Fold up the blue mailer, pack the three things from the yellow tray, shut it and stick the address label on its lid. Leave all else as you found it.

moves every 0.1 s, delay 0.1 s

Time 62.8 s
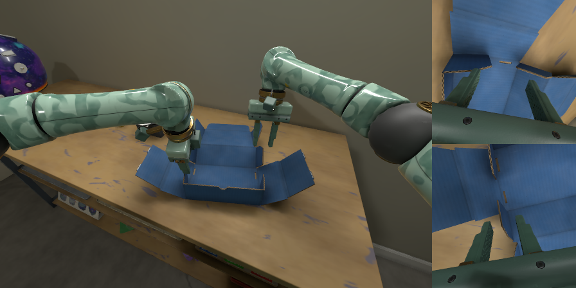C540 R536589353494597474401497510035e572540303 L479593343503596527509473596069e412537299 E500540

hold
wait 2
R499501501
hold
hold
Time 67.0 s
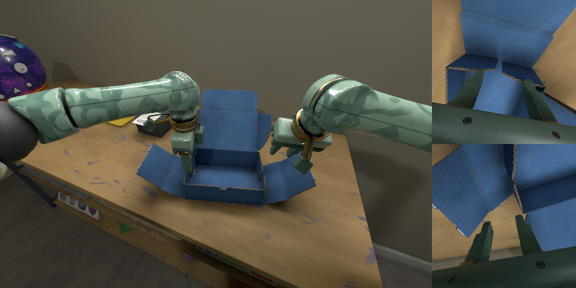C540 R546581337491591540401487509035e614542283 L480596342500600501509499600058e421538302 E500540

R547499498487497515492
R543510505493498513500
R533512506497499510500
R520509504499500506500
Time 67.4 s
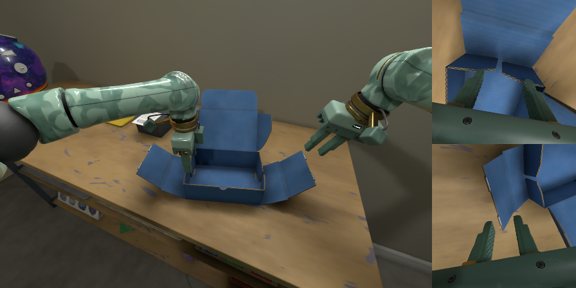C540 R565579335469593518406467508030e625544270 L480596342500600501509499600058e420538302 E500540

hold
hold
hold
R500501500
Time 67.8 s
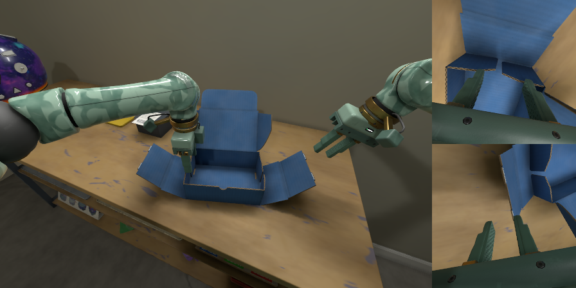C540 R571581336464592517408462509030e627545267 L480596342500600501509499600058e421538302 E500540

R501503500
R502514501500500502500
R504525501500500504500
R506531500501500506500
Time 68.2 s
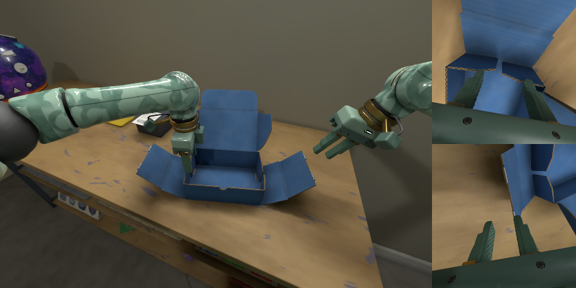C540 R571583337463591517408461509030e627547266 L480596342500600501509499600058e421538302 E500540

R504531500501500507503
R493529501501500507500
R481524502501500506507
R472504502
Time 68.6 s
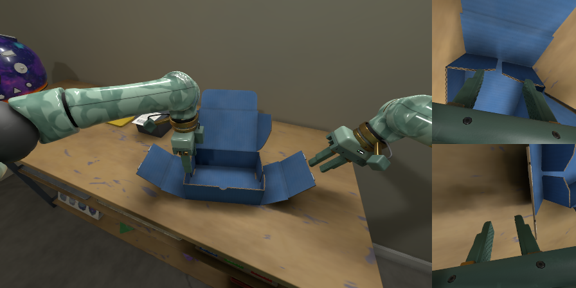C540 R571597337454587518412452508033e628553263 L480596342500600501509499600058e420538302 E500540

R465485503500500501515
R460476504501501500500
R457478504502501500513
R457486503503502500500
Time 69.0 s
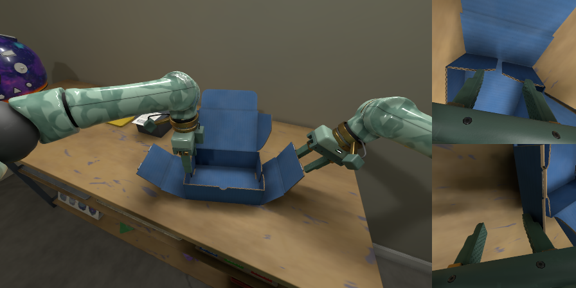C540 R557594338452586519414450508055e624554269 L480596342500600501509499600058e421538302 E500540

R459495503504502500510
R462503503505503499500
R464509503505503499500
R467512503507503498500
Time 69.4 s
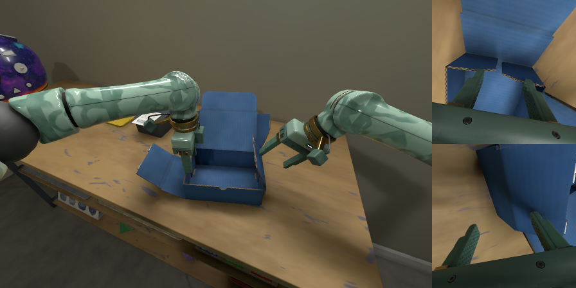C540 R539591340454585526414450508077e617554278 L480596342500600501509499600058e421538302 E500540

R472514502508504494479
R483517501509505485500
R495519501510505477481
R501520500510504473500
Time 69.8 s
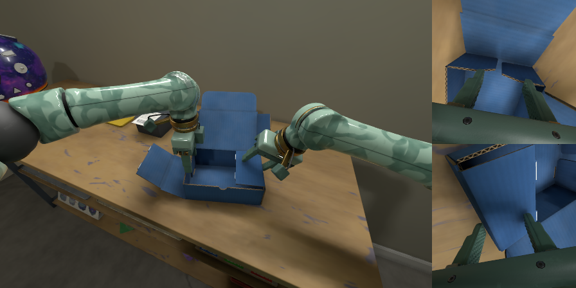C540 R528597341466586538409460509057e609556285 L480596342500600501509499600058e421538302 E500540

R502519500510503472493
R506514500511501475500
R508512500510500480490
R511508500506500485489
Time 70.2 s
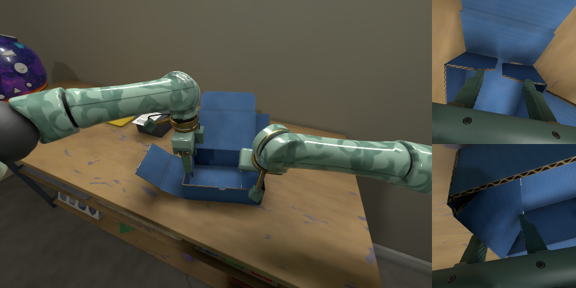C540 R529604340502585553400496509044e598554294 L480596342500600501509499600058e421538302 E500540

R512505500502500489490
R512503500500500493487
R509503500499501496490
R506502501499501498490
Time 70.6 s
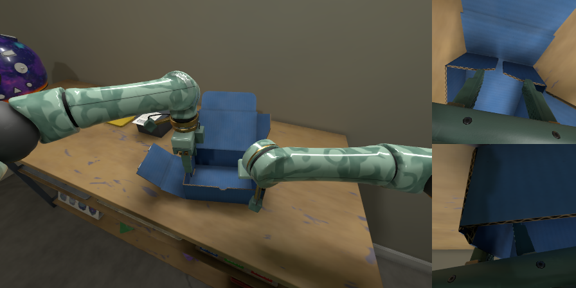C540 R533606340514580558401512508024e595554295 L481596342500600500510500600058e421538302 E500540

R504502501500501500490
R503503501500501504490
R502505501500501506500
R502508501501501505500
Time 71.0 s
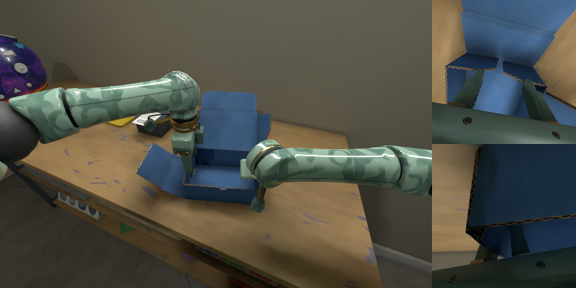C540 R533606340511581558401507508015e597555294 L480596342500600500510500600058e421538302 E500540

R502511501500501504500
R502514501499501502495
R502515501
R501518501499500499500e498505500
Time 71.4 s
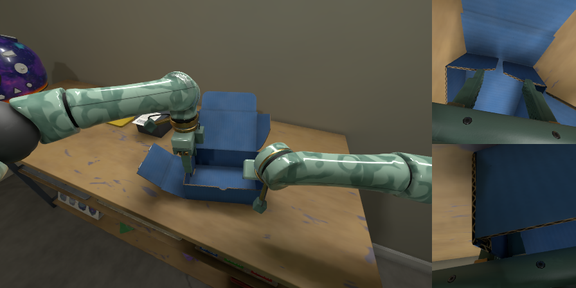C540 R533607341505580559400499509010e600557292 L480596343500600500510500600058e421538302 E500540

R501519501
hold
hold
hold
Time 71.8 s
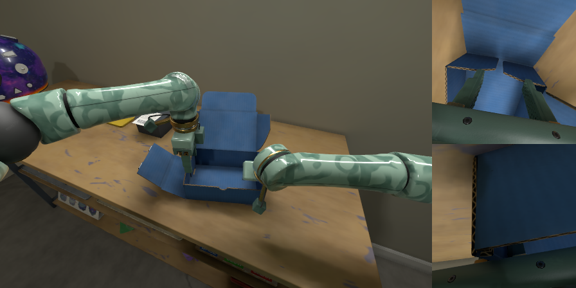C540 R533609341506581558400500509010e600557293 L480597343500600500510500600058e421538302 E500540

R502516502500500497500
R503517502500500494519
R504517502500501493500
R505517502501501492500 L499503500500500500500
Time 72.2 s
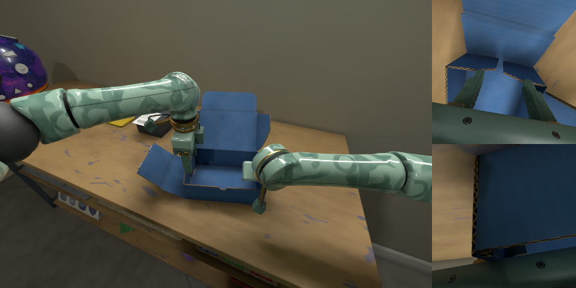C540 R533609341507581557400503508026e599557293 L480596343500600500510500600058e421538302 E500540

L497492499503499499500
R503515503 L493478499507495498500
R503510503 L482468500506484493500
R503505503 L470466501502472488493
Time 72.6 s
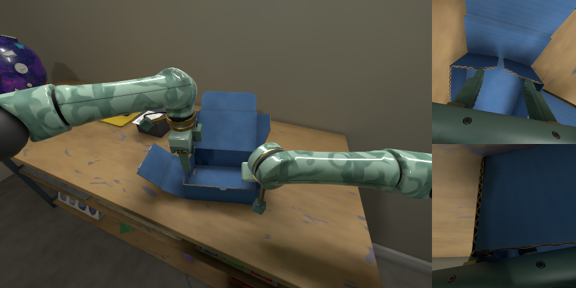C540 R534610340512582556401509508028e597556294 L479592342501600506506494600058e417535301 E500540

R502504503 L464469502499465486500
R502504503503501498500 L464472503497463485492
L466481505495463486500
L468490507492463487495
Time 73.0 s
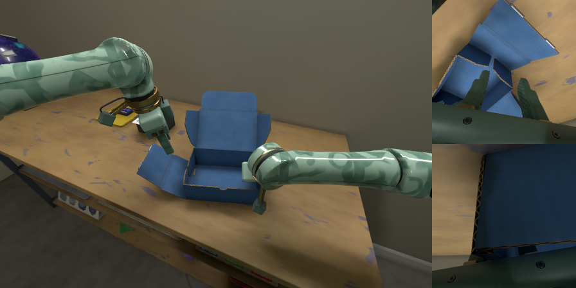C540 R534609340513582556401510508028e597556294 L465578342517598512458496591043e399529292 E500540

L471500509489463487500
L473506510488464488496
L475510511487465488500
L478511511487467489497
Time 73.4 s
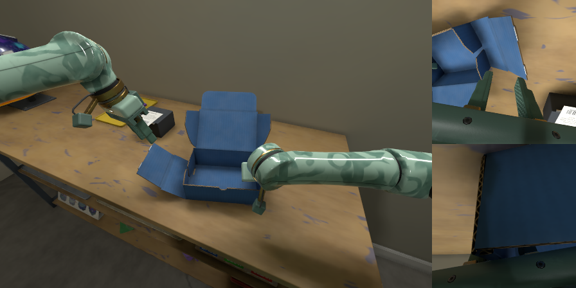C540 R534609340513581557401510508028e597556294 L452577345529595511417519553034e389530285 E500540

L482510509489473491500
L486510507493481493500
L486519505496490495500
L485530503498497496500
